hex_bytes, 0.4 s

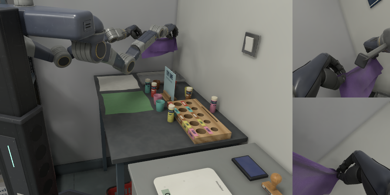R 172 302 1530, 47 69 55, 20 -69 69, 1, tips 13 40 125, 21 52 126, 4 59 124, -13 49 122, -28 51 109. L -27 303 1493, 64 61 47, -19 71 -67, 0, tips 16 -41 122, 21 -55 125, 4 -54 124, -12 -51 122, -28 -52 109. Base. Camera 1451, 1 44 90, 100 -3 0

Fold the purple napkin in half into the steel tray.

7FF8C48BA7DA7F27FBFFF8008008008008008008008008008008008008008008008077548AC84A83B811FEA800800800800800800800800800800800800800800800800800800
